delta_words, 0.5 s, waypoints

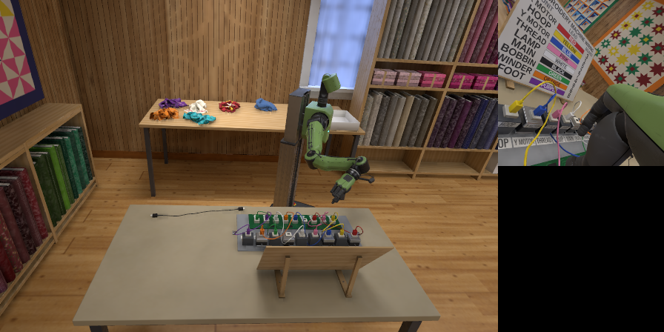R 461 801 1184, -40 90 -14, -59 -37 -72, 18, tips 15 24 124, 15 70 126, 7 44 74, -10 40 66. Base. Camera 1801, 3 47 88, 100 -6 0

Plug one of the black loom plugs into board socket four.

R right 1 tipaway 0 close 1t500501501i500500500m500500500r500500500 B366492575
